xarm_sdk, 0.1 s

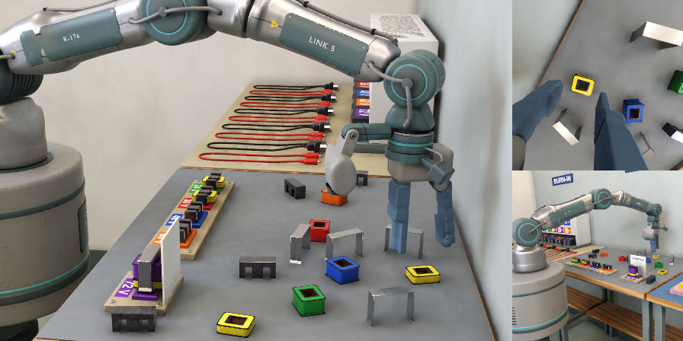R 623 -477 59, 0 0 -100, -100 9 0, 56. Camera 152 -1392 481, 25 92 -29, 97 -26 0
arm.set_servo_cartesian([623.4, -477.4, 59.2, 179.8, 0.0, -95.0])
arm.set_gripper_position(529)

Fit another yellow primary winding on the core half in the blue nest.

arm.set_servo_cartesian([630.5, -486.6, 43.2, 180.2, -0.4, -94.7])
